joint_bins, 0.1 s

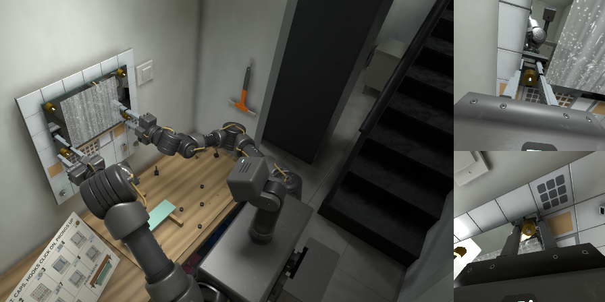R joints 76 34 -74 110 23 -75 -26, 719 -189 459, 100 -5 0, 1 16 -99, 38. L joints 132 -5 -145 100 -44 -56 -166, 732 82 462, 100 -5 0, -5 -100 0, 37. Torso joints 763. Base. Camera -57 506 1315, 31 -64 -70, -84 -54 12

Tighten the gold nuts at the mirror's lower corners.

130 129 125 128 125 129 125 85 127 130 131 127 128 128 133 88 128 128 128 128
